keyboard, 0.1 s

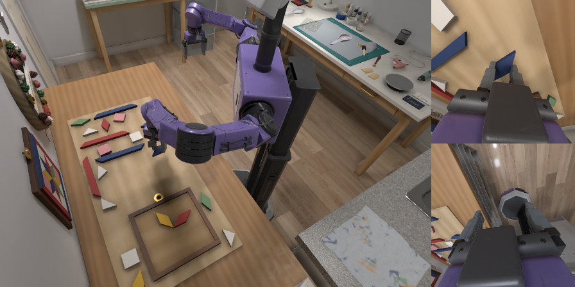R -57 747 1220, 0 100 0, 89 0 45, 94. L -174 856 669, 0 100 1, 98 1 -22, 33. Base. Camera 934, 6 77 63, 100 -7 0

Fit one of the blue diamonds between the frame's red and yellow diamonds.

L> d7 s21 q3 x33
